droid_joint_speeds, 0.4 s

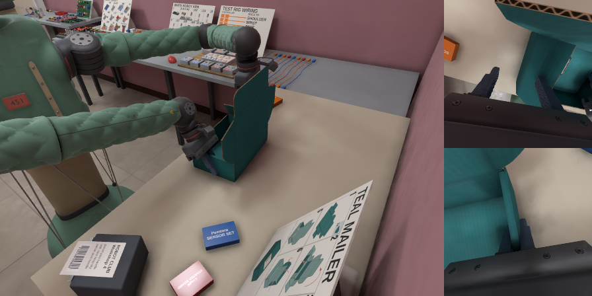R joints 98 0 -105 96 64 -72 89, 731 297 25, 50 10 -86, 23 -97 2, 9. L joints 68 78 -57 112 88 -100 47, 661 542 133, 5 1 -100, 26 -96 0, 68. Torso joints 507. Base. Camera 1189 -95 586, -57 53 -62, 71 70 -6

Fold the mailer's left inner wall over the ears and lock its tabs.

[0.00, 0.00, 0.00, -0.01, 0.00, 0.00, 0.00, 1.00, -0.13, 0.04, -0.03, 0.23, -0.38, 0.40, 0.18, 0.36, 0.000, 0.000, 0.000, -0.005]
